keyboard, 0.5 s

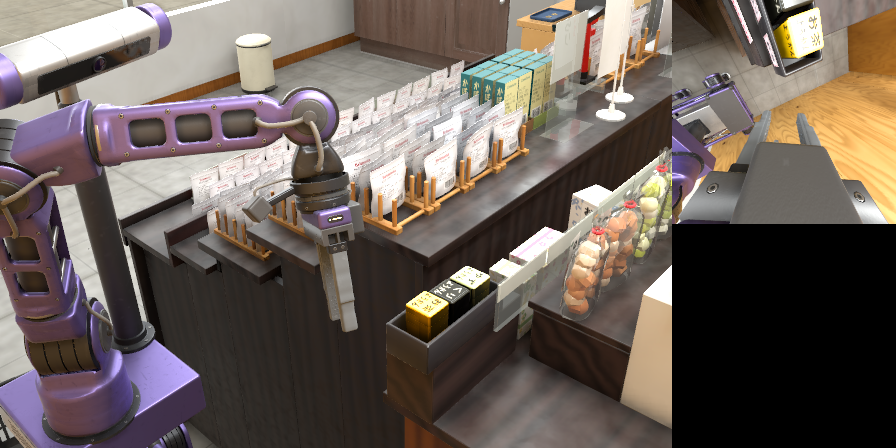R -19 536 681, 11 94 -31, 32 -33 -89, 38. Camera 712, -3 51 86, 100 5 0

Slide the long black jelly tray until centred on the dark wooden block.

> d52 f36 s43 k7 q24 j2
